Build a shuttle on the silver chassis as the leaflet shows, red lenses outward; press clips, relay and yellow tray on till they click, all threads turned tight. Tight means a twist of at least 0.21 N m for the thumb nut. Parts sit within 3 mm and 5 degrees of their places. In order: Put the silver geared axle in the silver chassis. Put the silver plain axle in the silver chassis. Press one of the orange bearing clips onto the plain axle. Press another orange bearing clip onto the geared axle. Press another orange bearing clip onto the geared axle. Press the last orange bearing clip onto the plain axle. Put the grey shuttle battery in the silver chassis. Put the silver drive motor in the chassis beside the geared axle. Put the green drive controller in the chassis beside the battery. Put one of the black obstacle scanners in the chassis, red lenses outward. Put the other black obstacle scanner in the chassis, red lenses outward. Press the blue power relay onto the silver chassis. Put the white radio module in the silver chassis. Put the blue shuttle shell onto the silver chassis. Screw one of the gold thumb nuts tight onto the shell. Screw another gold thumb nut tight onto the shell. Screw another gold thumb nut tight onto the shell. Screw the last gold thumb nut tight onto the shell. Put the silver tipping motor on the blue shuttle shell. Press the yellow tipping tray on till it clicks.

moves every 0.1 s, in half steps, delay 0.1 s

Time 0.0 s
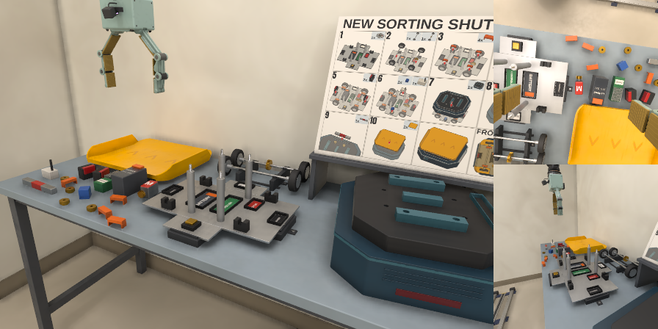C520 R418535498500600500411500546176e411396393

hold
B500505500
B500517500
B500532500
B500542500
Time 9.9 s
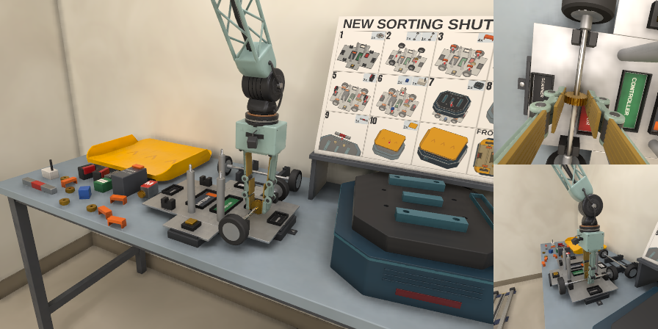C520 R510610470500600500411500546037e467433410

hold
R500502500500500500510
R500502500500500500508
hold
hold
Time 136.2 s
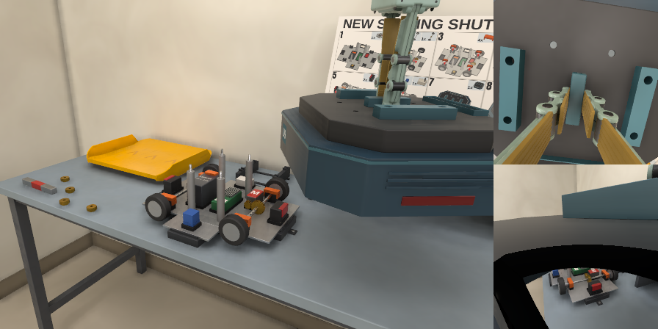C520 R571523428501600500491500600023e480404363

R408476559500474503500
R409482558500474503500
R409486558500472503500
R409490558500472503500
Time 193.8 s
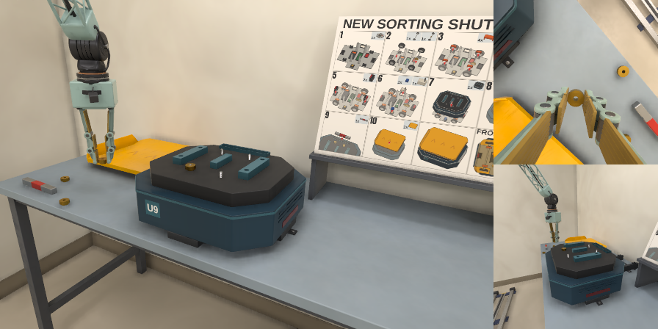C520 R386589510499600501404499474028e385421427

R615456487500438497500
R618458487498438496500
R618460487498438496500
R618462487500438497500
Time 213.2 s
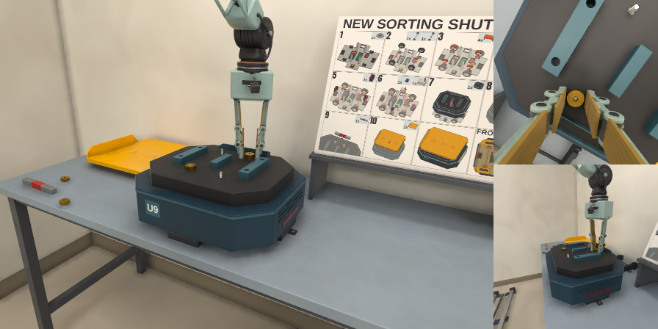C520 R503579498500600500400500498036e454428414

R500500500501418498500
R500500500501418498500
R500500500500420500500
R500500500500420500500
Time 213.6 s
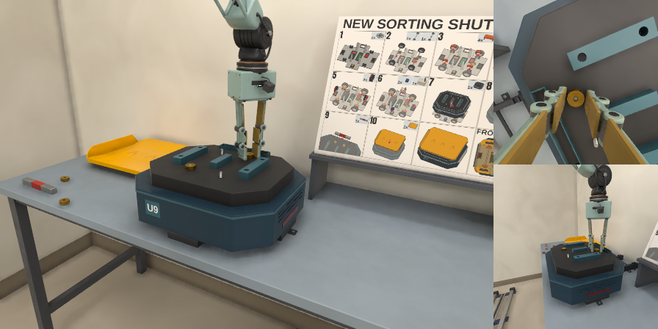C520 R503579498500600501419500441036e454427413

R501500498500418500500
R501498498500418500500
R500500500500420500500
R500502500500420500500
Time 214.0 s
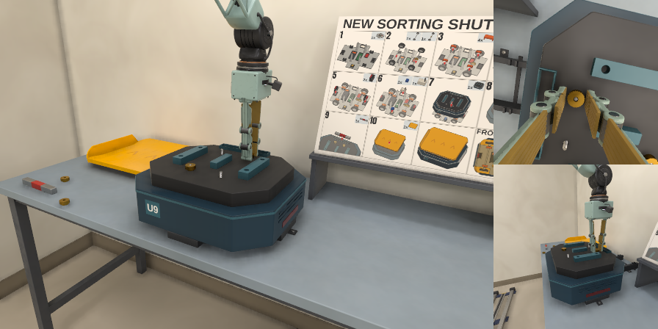C520 R504579498500600500467500405036e454427413

R500500500500420500500
R500500500500420500500
R500500500500418500477
R500500500501440498500
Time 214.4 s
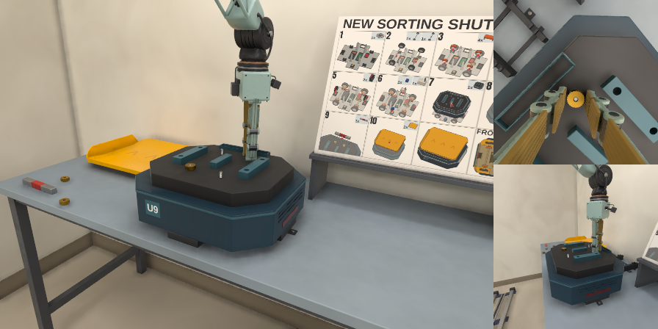C520 R503579498500600500527500404036e454428414

R499500502500474500500
R498498499500494500500
R500500500
hold
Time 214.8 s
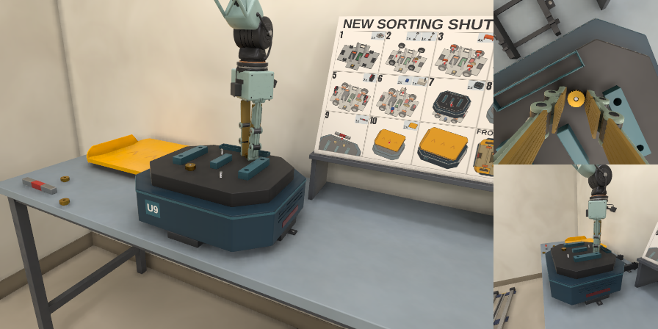C520 R503579498500600500545500411036e454427414

hold
hold
hold
R500500500500522500500
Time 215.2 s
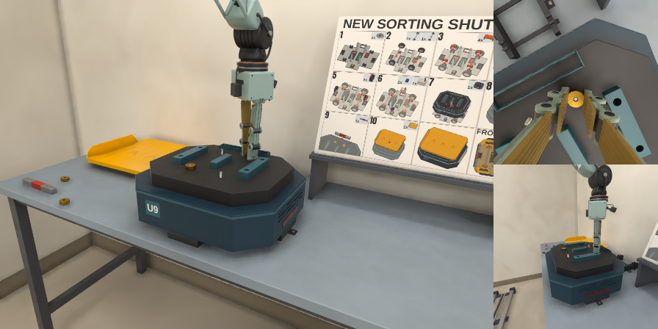C520 R503579498500600500545500411026e454428413

R500500500500554500500
R500500500500576500500
R500500500500580500500
R500500500500580500500
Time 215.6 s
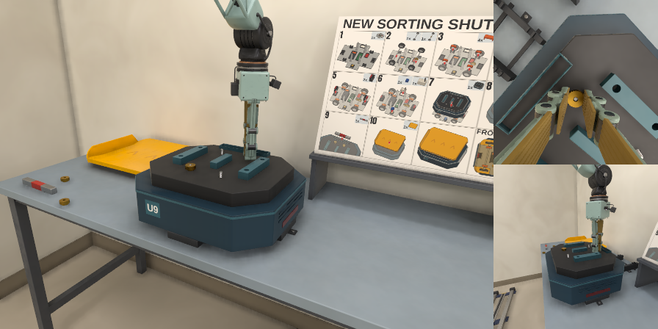C520 R503579498500600500506500400026e454427414

R500500500500582500500
R500500500500582500500
R500500500500580500500
R500500500500580500500
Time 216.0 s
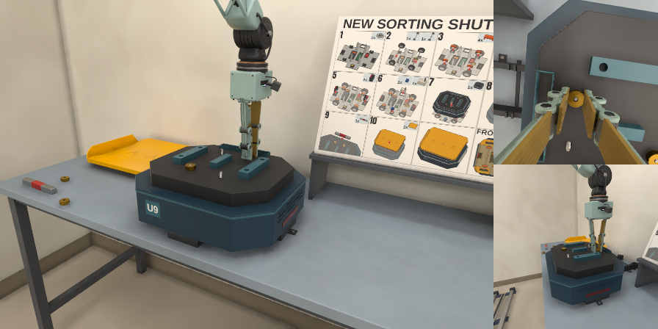C520 R503579498500600500448500414026e454427414

R500500500500582500500
R500500500500582500500
R500500500500580500500
R500500500500580500500
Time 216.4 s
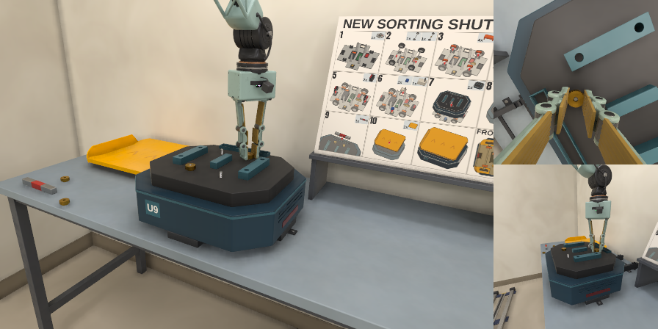C520 R503579498500600500409500459026e454428414

R500500500500582500500
R500500500500582500500
R500500500500580500500
R500500500500580500500
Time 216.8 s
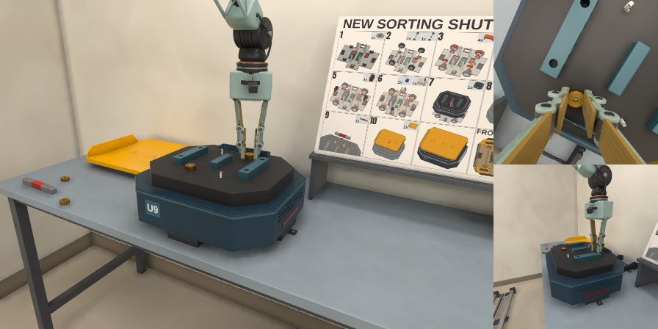C520 R503579498500600500402500518026e454428414

R500500500500582500500
R500500500500582500500
R500500500500582500500
R500500500500582500500
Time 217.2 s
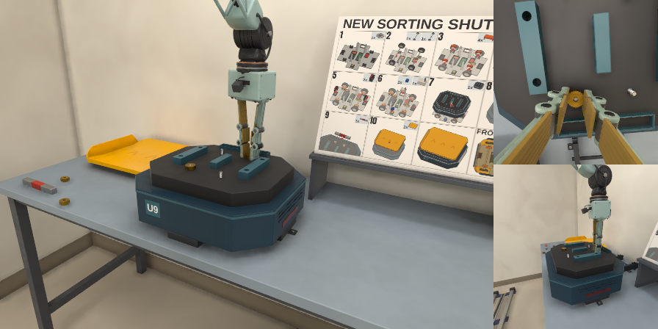C520 R503579498500600500430500571026e454428414

R500500500500580500500
R500500500500580500500
R500500500500580500500
R500500500500582500500
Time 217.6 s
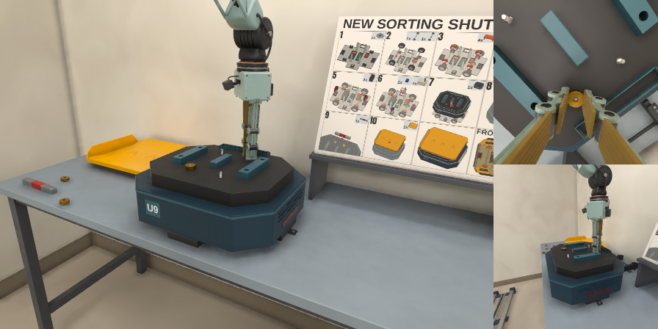C520 R503579498500600500482500598026e454428414

R500500500500582500500
R500500500500580500500
R500500500500580500500
R500500500500580500500
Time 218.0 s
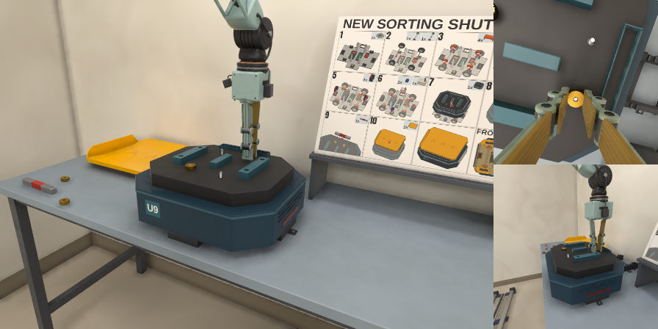C520 R503579498500600500541500591026e454428414

R500500500500582500500
R500500500500582500500
R500500500500582500500
R500500500500582500500
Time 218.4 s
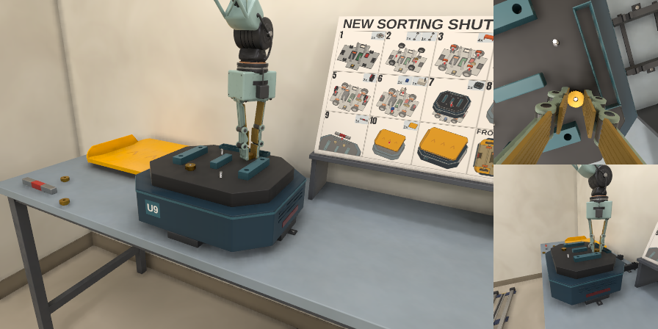C520 R503579498500600500586500552026e454428414

R500500500500580500500
R500500500500580500500
R500500500500582500500
R500500500500572500500
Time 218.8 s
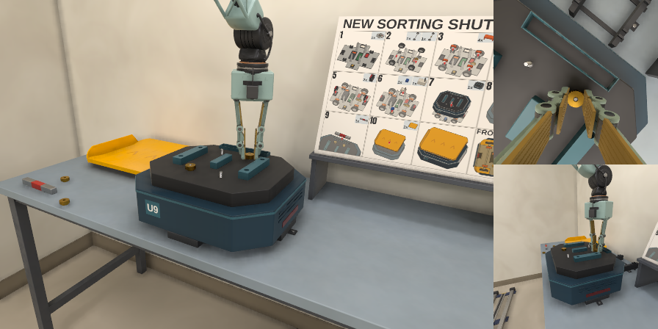C520 R503579498500600500600500494026e454428414

R500500500500540500500
hold
hold
R500500500500500500510
hold
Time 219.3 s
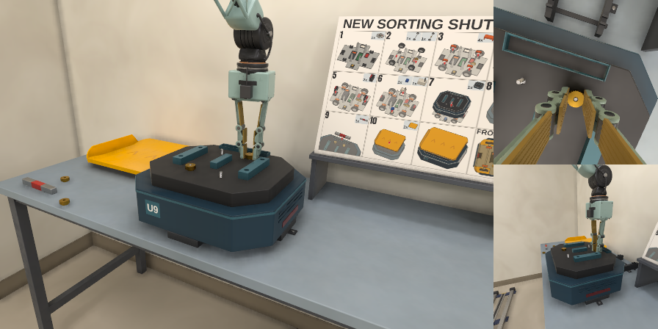C520 R503579498500600500595500469026e454428414

hold
hold
hold
R500500500500476500500
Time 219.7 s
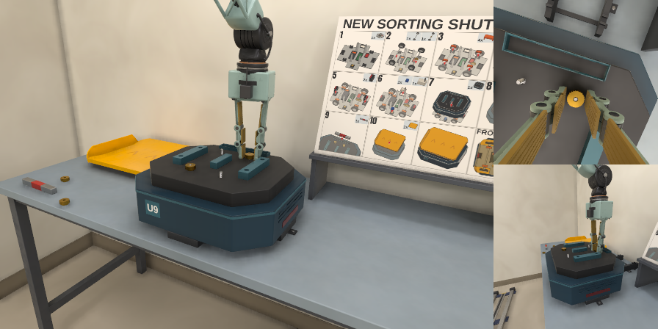C520 R503579498500600500595500469036e454428414

R500500500500444500500
R500500500500424500500
R500500500500418500500
R500500500500418500500
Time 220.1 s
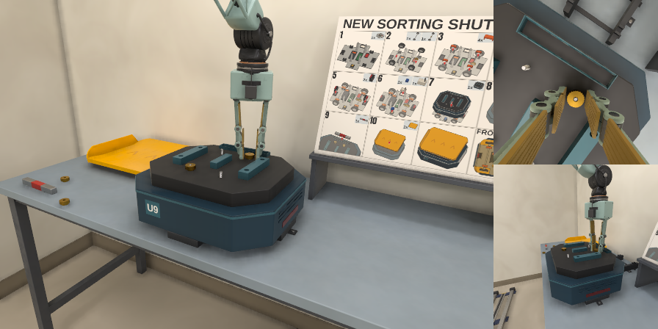C520 R503579498500600500600500502036e454428414

R500500500500418500500
R500500500500418500500
R500500500500418500500
R500500500500420500500
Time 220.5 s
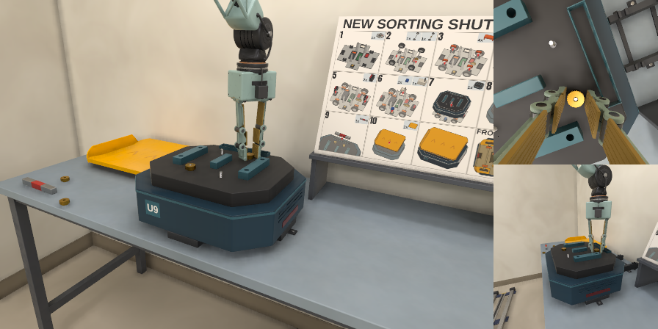C520 R503579498500600500580500559036e454428414

R500500500500420500500
R500500500500420500500
R500500500500420500500
R500500500500418500500
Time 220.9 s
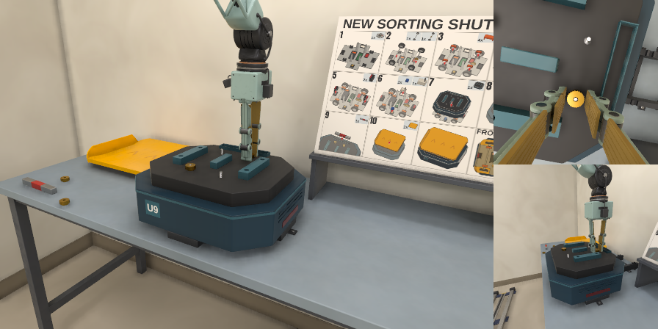C520 R503579498500600500533500594036e454428414

R500500500500418500500
R500500500500420500500
R500500500500420500500
R500500500500420500500
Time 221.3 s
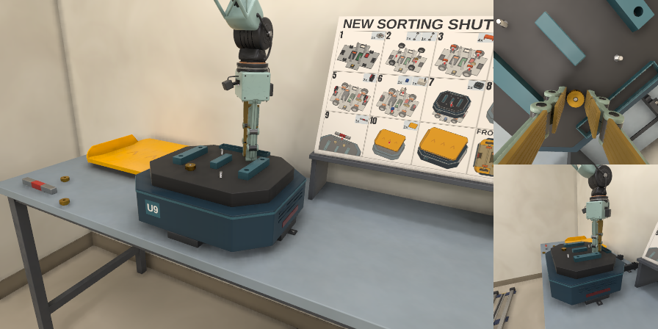C520 R503579498500600500473500596036e454428414

R500500500500418500500
R500500500500418500500
R500500500500420500500
R500500500500420500500
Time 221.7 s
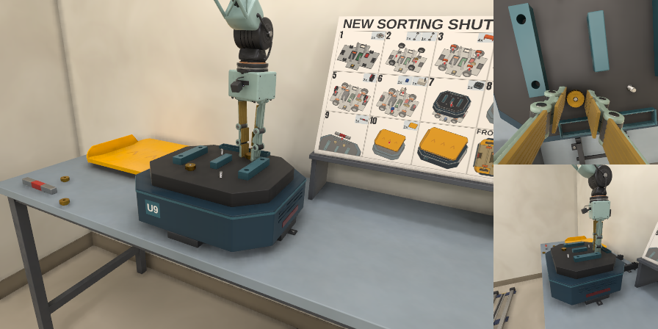C520 R503579498500600500423500564036e454428414

R500500500500418500500
R500500500500418500500
R500500500500420500500
R500500500500420500500
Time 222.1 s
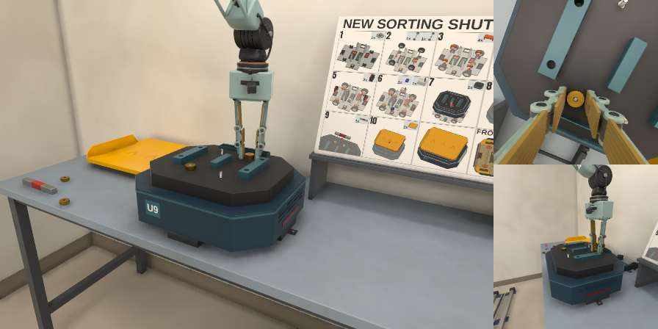C520 R503579498500600500400500509036e454428414

R500500500500420500500
R500500500500418500500
R500500500501418498500
R500500500501418498500
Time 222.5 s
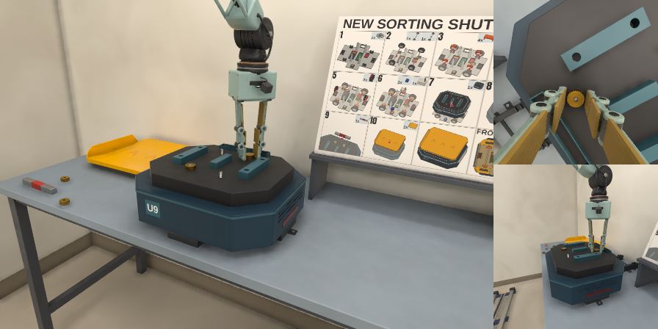C520 R503579498500600500413500451036e454428414

R500500500500420500500
R500500500500420500500
R500500500500420500500
R500498500500420500500
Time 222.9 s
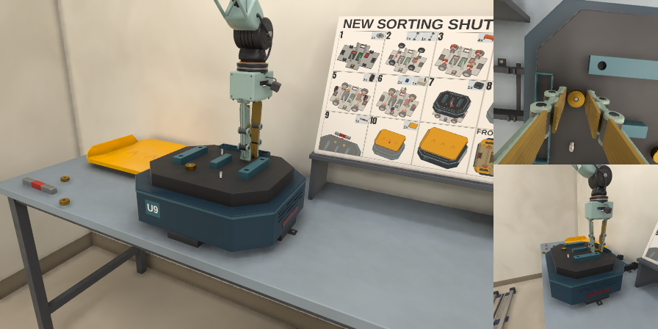C520 R503579498500600500456500410036e454428414

R500500500500418500500
R500500500500418500500
R500500500500420500500
R500500500500432500477
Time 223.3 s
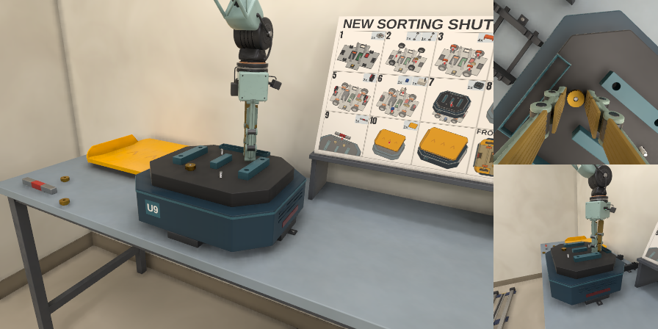C520 R503579498500600500515500401036e454428414

R500500500500462500500
hold
hold
R500500500500514500500
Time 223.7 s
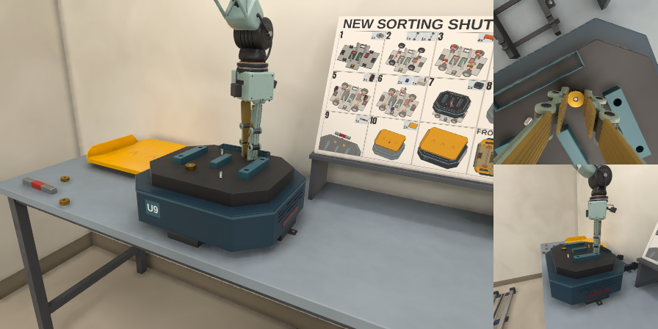C520 R503579498500600500546500411026e454428414

R500500500500544500500
R500500500500572500500
R500500500500582500500
R500500500500582500500
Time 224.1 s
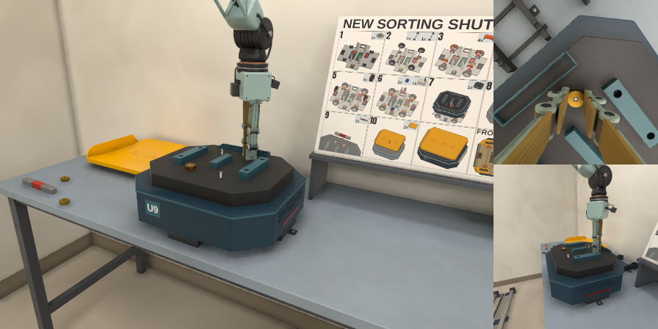C520 R503579498500600500518500402026e454428414

R500500500500580500500
R500500500500582500500
R500500500500580500500
R500500500500580500500
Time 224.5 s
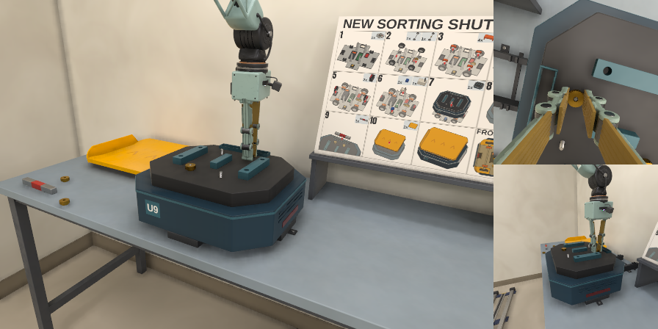C520 R503579498500600500459500409026e454428414

R500500500500580500500
R500500500500582500500
R500500500500582500500
R500500500500580500500
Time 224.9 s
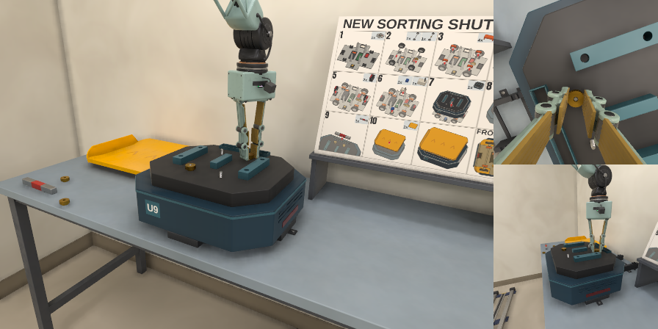C520 R503579498500600500414500448026e454428414

R500500500500580500500
R500500500500582500500
R500500500500582500500
R500500500500582500500
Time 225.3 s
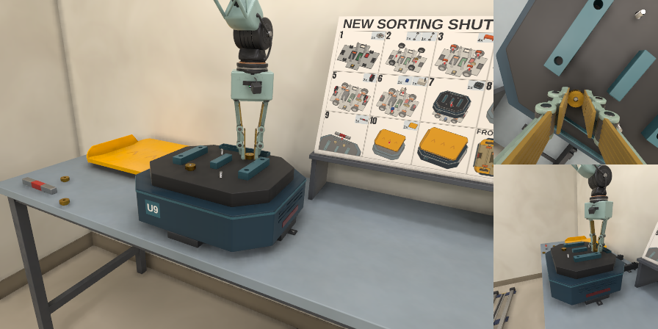C520 R503579498500600500400500506026e454428414

R500500500500580500500
R500500500500580500500
R500500500500582500500
R500500500500582500500
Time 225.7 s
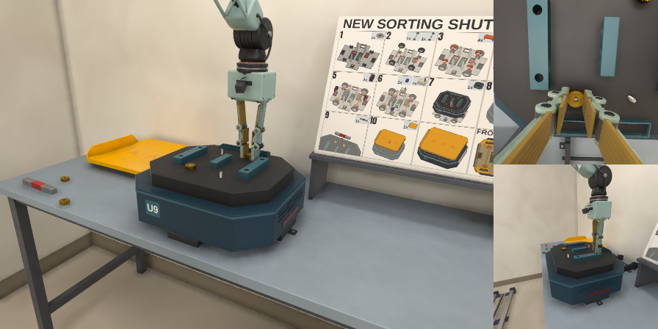C520 R503579498500600500421500561026e454428414

R500500500500582500500
R500500500500580500500
R500500500500580500500
R500500500500580500500
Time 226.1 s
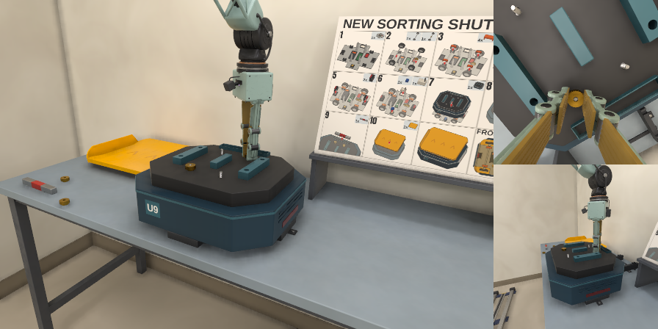C520 R503579498500600500470500596026e454428414

R500500500500582500500
R500500500500582500500
R500500500500580500500
R499500502500582500500
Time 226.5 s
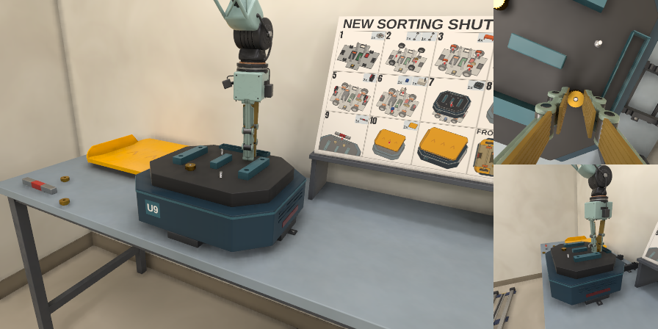C520 R503579498500600500530500595026e454428414

R499500502500582500500
R500500500500582500500
R500500500500580500500
R500500500500580500500
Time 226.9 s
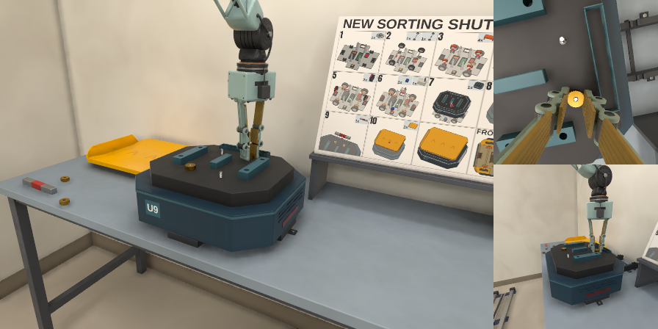C520 R503579498500600500579500561026e454428414

R499500502500580500500
R499500502500582500500
R499500502500582500500
R500500500500578500500
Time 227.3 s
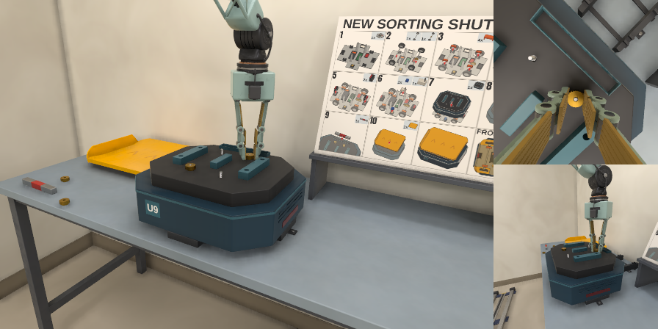C520 R503579498500600500600500506026e454428414

R500500500500550500500
R500500500500518500500
hold
R499500502500500500500
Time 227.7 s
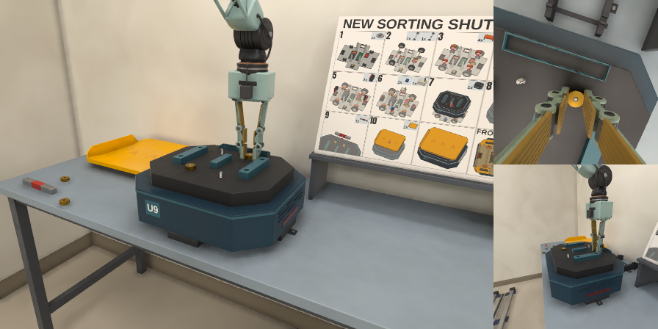C520 R503579498500600500595500469026e454428414

hold
R500500500500500500510
hold
hold
hold
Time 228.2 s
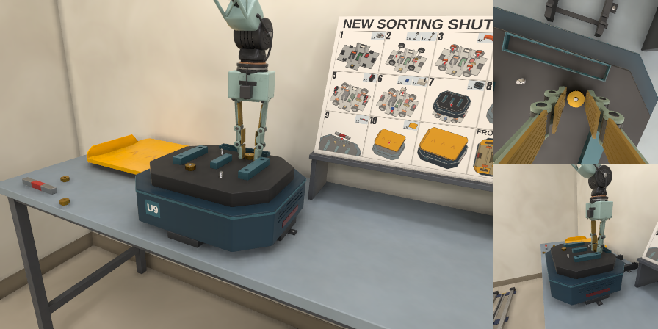C520 R503579498500600500595500469036e454428414

R500500500500496500500
R500500500500470500500
R500500500500438500500
R500500500500420500500
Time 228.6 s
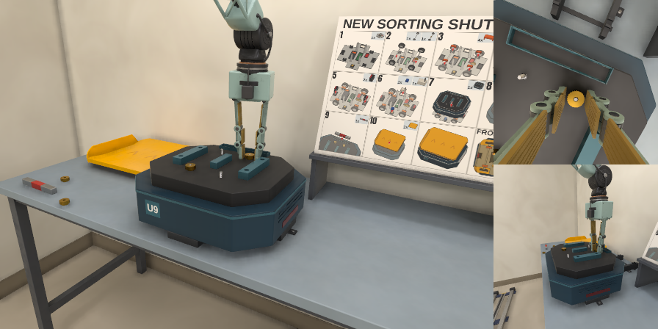C520 R503579498500600500599500483036e454428414

R500500500500418500500
R500500500500418500500
R500500500500418500500
R500500500500418500500
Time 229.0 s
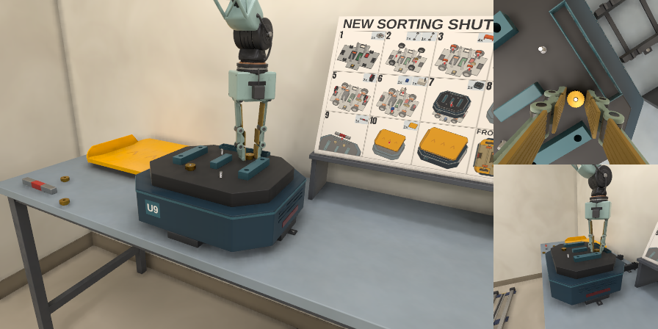C520 R503579498500600500590500543036e454428414

R500500500500418500500
R500500500500418500500
R500500500500418500500
R500500500500418500500
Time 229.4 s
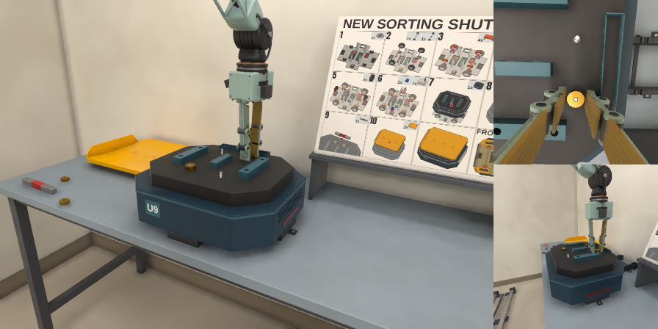C520 R503579498500600500549500587036e454428414

R500500500500418500500
R500500500500418500500
R500500500500418500500
R500500500500418500500
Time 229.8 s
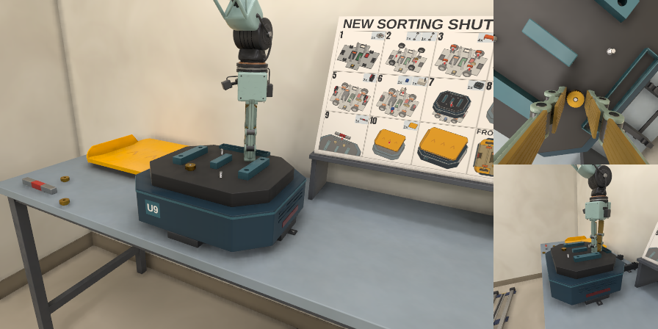C520 R503579498500600500490500600036e454428414

R500500500500418500500
R500500500500418500500
R500500500500418500500
R500500500500418500500
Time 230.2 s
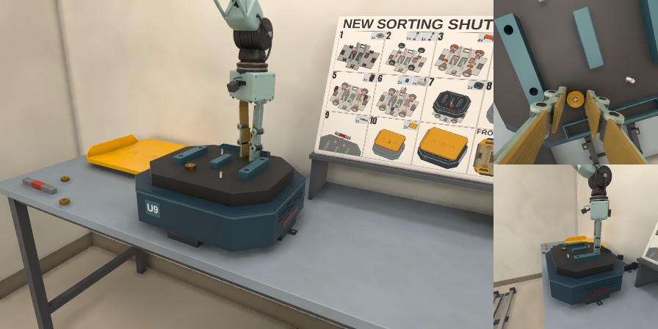C520 R503579498500600500435500576036e454428414

R500500500500418500500
R500500500500418500500
R500500500500418500500
R500500500500418500500
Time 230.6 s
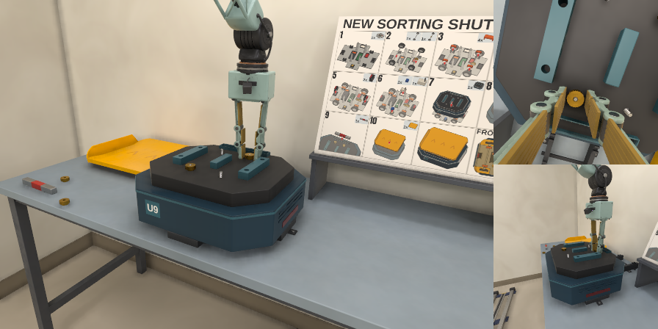C520 R503579498500600500403500524036e454428414

R500500500500418500500
R500500500500418500500
R500500500500418500500
R500500500500418500500
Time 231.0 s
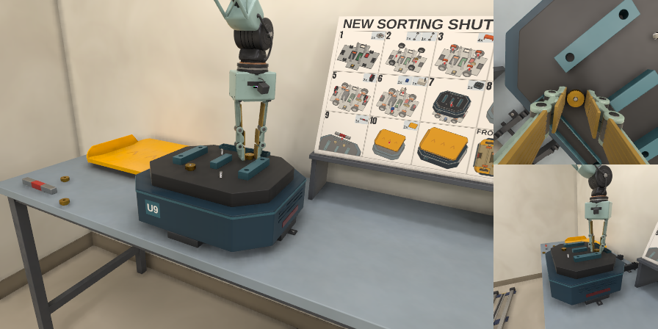C520 R503579498500600500407500464036e454428414

R500500500501418498500
R500500500501418498500
R500500500500418500500
R502500501500426500477
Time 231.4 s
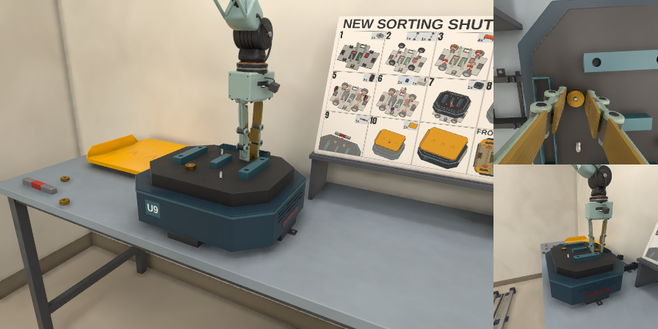C520 R503579498500600500444500417036e454428414

R500500500500456500500
hold
hold
hold
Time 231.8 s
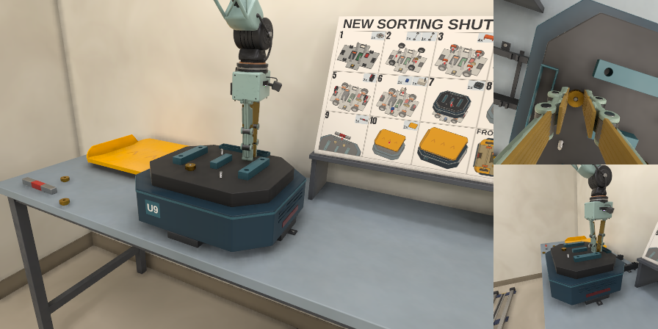C520 R503579498500600500469500405026e454428414

hold
R500500500500508500500
R500500500500536500500
R500500500500566500500
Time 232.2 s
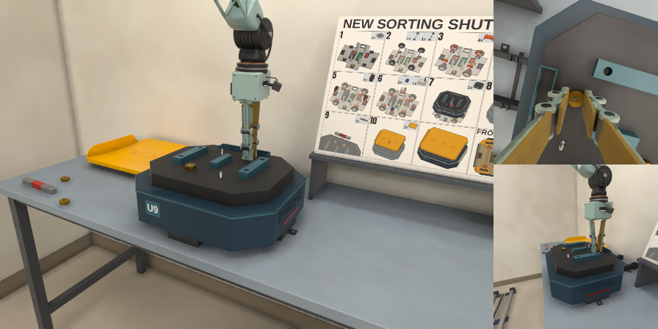C520 R503579498500600500464500407026e454428414

R500500500500580500500
R500500500500584500500
R500500500500582500500
R500500500500582500500
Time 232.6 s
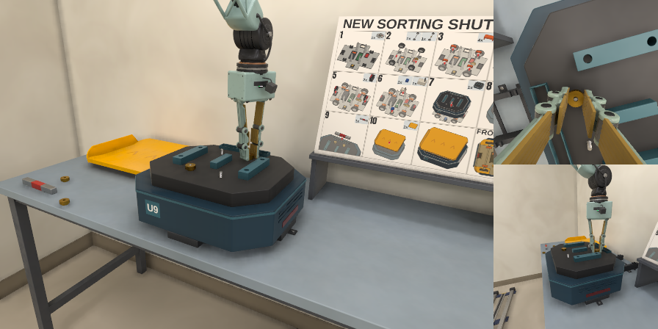C520 R503579498500600500418500443026e454428414

R500500500500582500500
R500500500500582500500
R500500500500582500500
R500500500500582500500
